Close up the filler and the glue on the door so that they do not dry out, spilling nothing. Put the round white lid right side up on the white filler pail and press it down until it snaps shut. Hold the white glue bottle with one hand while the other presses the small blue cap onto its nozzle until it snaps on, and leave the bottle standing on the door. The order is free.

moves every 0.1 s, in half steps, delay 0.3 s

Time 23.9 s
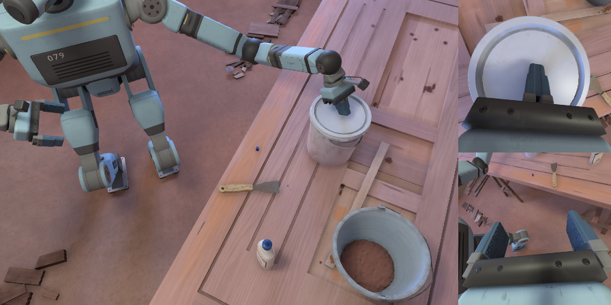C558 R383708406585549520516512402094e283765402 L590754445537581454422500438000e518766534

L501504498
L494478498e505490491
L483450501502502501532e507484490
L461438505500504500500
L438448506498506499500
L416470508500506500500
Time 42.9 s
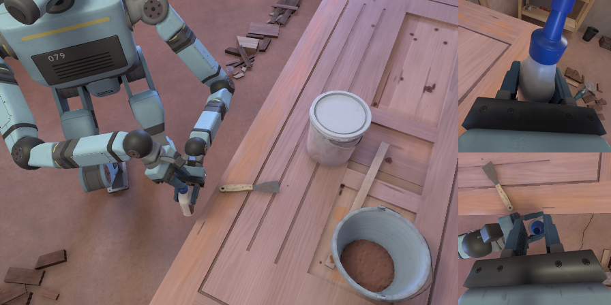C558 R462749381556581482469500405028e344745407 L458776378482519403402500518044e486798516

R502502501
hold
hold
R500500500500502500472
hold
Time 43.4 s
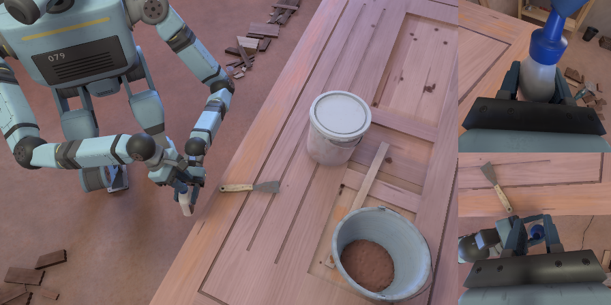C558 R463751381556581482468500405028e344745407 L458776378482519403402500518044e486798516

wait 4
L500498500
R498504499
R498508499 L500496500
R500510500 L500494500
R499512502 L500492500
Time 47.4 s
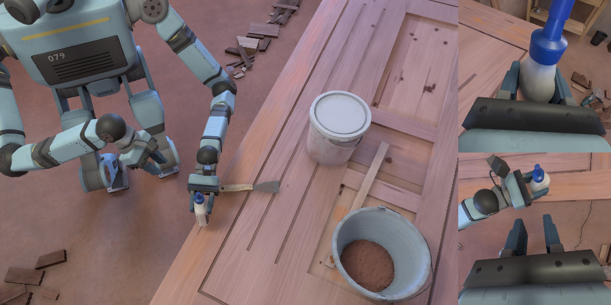C558 R442735388556580481468500405028e329746400 L479777365493519402400500507043e489793508

R496500501 L589502447500486500500
L589502447500484500500
L587502447500484500500e506462445
L585504448500486500500
L581506451500486500500
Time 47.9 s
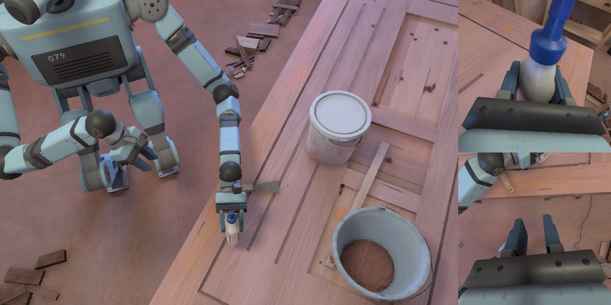C558 R439735389556580481468500405028e326747399 L503778350506519402400500494043e490785495

L567514459501488498500
L548522471501490498500
L528530483500492500500
L512534493
L504528499
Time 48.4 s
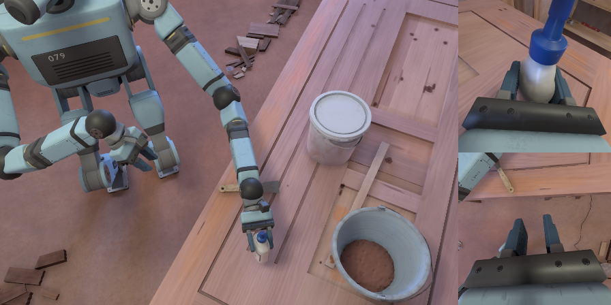C558 R439735389556581481468500405028e326747399 L520781339516519403401500483043e491774481

L502520501
R499498502 L500512500
L500504500
hold
hold
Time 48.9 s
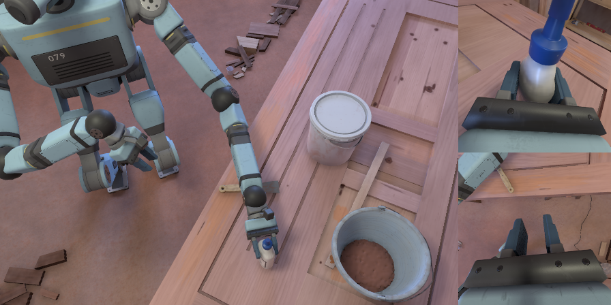C558 R439735389556581481468500405028e326747399 L522789338518519403402500482043e491773480

L500500500500500500536
hold
hold
hold
hold
hold
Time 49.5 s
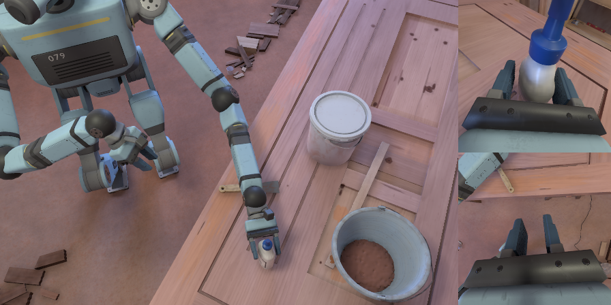C558 R439735389556580481468500405028e326747399 L522788338518519403402500482078e491773479

L499500504
L497498511
L494494521
L493492536
L491484550
L488476559
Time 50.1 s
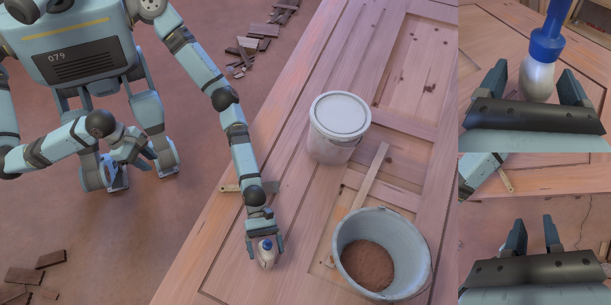C558 R439735389556580481468500405028e326747399 L521788340518519403402500482079e490776482

L487468565
L486460567e506532562
L488458561e509522555
L491460552500500500500e508514544
L490470539e507510531
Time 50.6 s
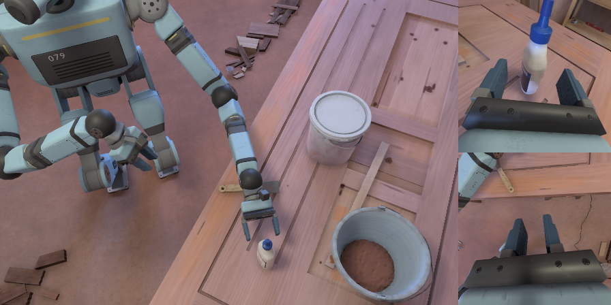C558 R439735389556580481468500405028e326747399 L519782355518519404402500482079e490788498

L493480525e506506521
L497488511e503502509
L499496504e501500502
hold
hold
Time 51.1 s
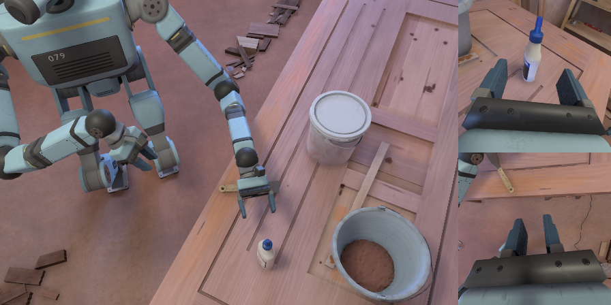C558 R439735389556580481468500405028e326747399 L517773367518519404402500481079e491790506

hold
hold
hold
hold
hold
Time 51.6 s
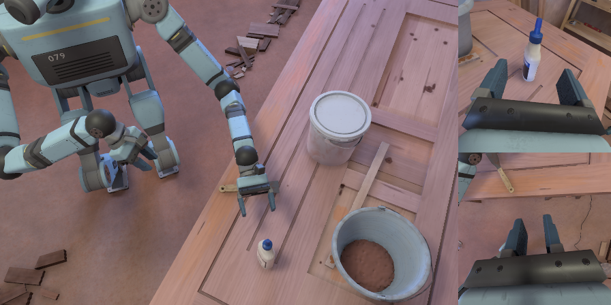C558 R439735389556580481468500405028e326747399 L516773367518519404402500481079e491790506

hold
hold
hold
